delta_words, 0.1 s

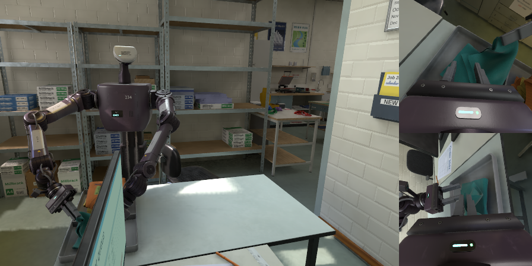R -474 560 878, 74 54 -41, -64 75 -18, 6. L -373 600 856, -62 70 -37, -62 -14 77, 42. Base. Camera 662, 0 24 97, 100 -2 0

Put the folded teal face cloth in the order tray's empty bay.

R right 0 close 1 L left 4 down 1 near 1 tipaway 0 B500500500
